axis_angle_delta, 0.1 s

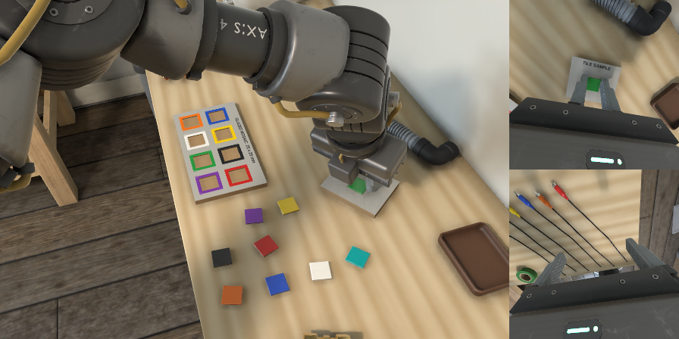R 498 24 114, 0 0 -100, 0 -100 0, 110. L 619 584 24, 28 20 -94, 58 -81 0, 24. Camera 374 209 526, 15 65 -74, 96 -28 -5

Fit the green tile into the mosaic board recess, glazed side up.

right position: 0.0 0.0 0.0
left position: 0.0 0.0 0.0; gripper: 1.5
